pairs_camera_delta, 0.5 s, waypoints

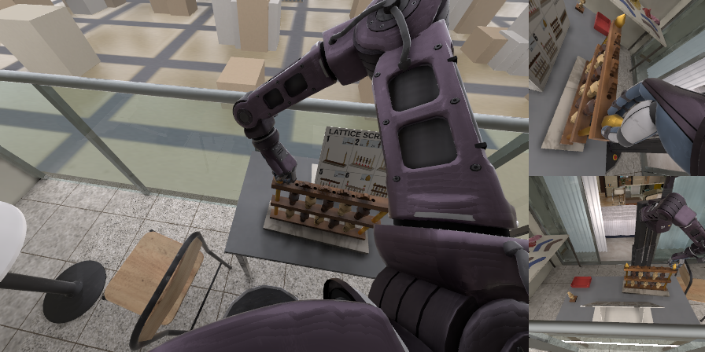R 46 -2 538, -6 54 84, 80 53 -28, 19, tips 15 23 104, 20 52 105, 6 57 105, -8 35 48, -18 34 44. Base. Head -15 54. Camera 723, 0 -58 -81

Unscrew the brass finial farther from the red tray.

position x=+2 y=+7 z=-26 rotation rx=-0.1 ry=+6.9 rz=+9.6 grip=-19 thumb thumb_x=-4 thumb_y=+16 thumb_z=-5 index index_x=-1 index_y=-5 index_z=-2 middle middle_x=-1 middle_y=-11 middle_z=-5 ring ring_x=+0 ring_y=+1 ring_z=-1 little little_x=+0 little_y=+1 little_z=-1 | base forward=+0 left=+0 turn_left=+0.0
